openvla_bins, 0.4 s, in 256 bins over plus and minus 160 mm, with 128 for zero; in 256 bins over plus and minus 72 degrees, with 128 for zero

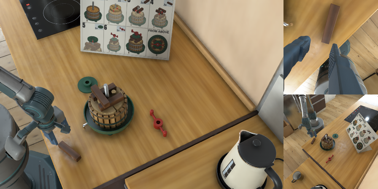R -318 167 1216, -1 57 82, -62 64 -45, 46. Base. Camera 1166, 1 -58 -81

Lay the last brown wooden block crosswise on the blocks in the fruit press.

128 137 139 127 128 129 130 128 128 128
